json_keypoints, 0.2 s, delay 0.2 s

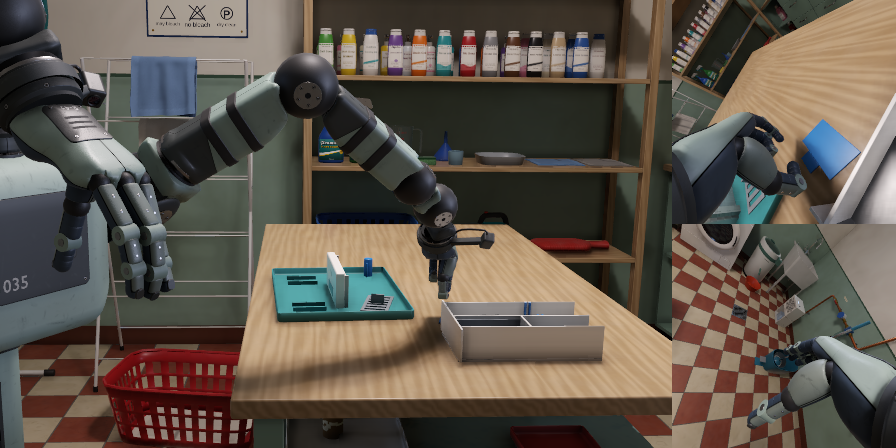R 510 -223 283, 0 0 -100, 100 0 0, 81, tips 13 -10 103, 18 89 104, 3 90 105, -11 90 102. L 388 621 44, 1 1 -100, 34 -94 -1, 20, tips 13 -17 90, 14 -62 92, 5 -36 62, -8 -34 56. Base. Camera 936 -590 419, -53 83 -19, 84 54 1
{"right": {"points": [510.5, -222.5, 402.7, 460.0, -222.6, 282.8, 560.6, -222.6, 282.6], "thumb": [12.5, -10.4, 103.3], "index": [17.7, 89.0, 104.3], "middle": [3.3, 89.6, 105.3], "ring": [-10.5, 89.9, 102.2]}, "left": {"points": [387.2, 619.8, 164.1, 395.1, 602.1, 44.0, 381.4, 639.9, 44.2], "thumb": [13.2, -16.5, 90.5], "index": [13.5, -62.4, 91.7], "middle": [5.4, -36.4, 62.3], "ring": [-8.1, -34.1, 55.6]}, "base": [0.0, 0.0, 0.000]}

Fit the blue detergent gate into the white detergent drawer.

{"right": {"points": [510.7, -222.7, 402.6, 460.2, -222.7, 282.7, 560.8, -222.7, 282.5]}, "left": {"points": [385.5, 619.6, 161.7, 393.8, 601.9, 41.6, 379.9, 639.8, 41.9], "thumb": [13.2, -16.3, 90.6], "index": [13.3, -62.5, 91.7], "ring": [-8.0, -34.1, 55.7]}, "base": [0.0, 0.1, 0.000]}
